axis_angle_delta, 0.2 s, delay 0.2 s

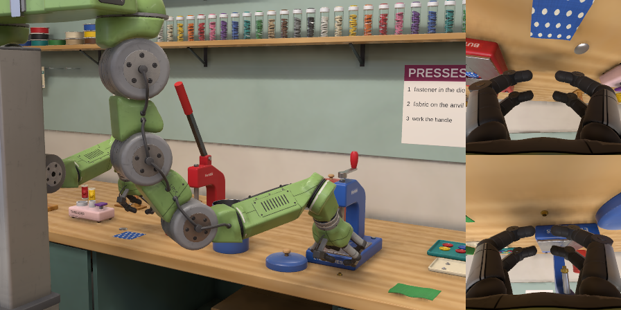R 591 -429 45, 64 -2 -77, 4 100 0, 21, tips 18 -19 131, 18 19 131, -18 19 131, -18 -19 131. L 632 256 73, 56 10 -82, -17 99 1, 31, tips 18 24 131, 18 -23 130, -18 -23 131, -18 23 130. Camera -763 -949 511, 84 52 -14, 53 -85 0

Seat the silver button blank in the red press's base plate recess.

right position: 0.0 0.0 0.0; gripper: 2.2; thumb: 0.0 0.0 0.0; index: 0.0 0.0 0.0; middle: 0.0 0.0 0.0; ring: 0.0 0.0 0.0
left position: -0.9 7.0 -2.7; rotation: -0.07 0.01 1.00 7.6; gripper: 3.3; thumb: 0.0 0.1 -0.1; index: 0.0 -0.1 0.0; middle: 0.0 -0.1 0.0; ring: 0.0 0.1 0.0
